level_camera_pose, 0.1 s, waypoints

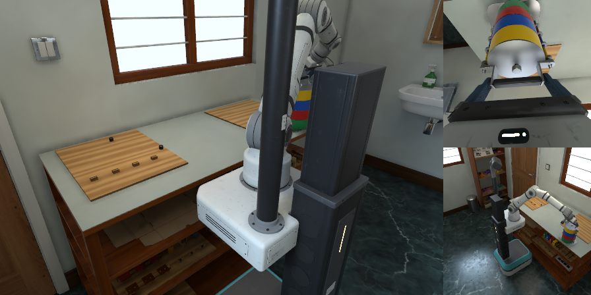R 390 286 1374, -35 82 44, -78 1 -63, 110. Base. Camera 541, 0 43 90, 100 1 0
R597571594465582544422501437110 B500500500

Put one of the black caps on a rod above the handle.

R597570594465582544422501437110
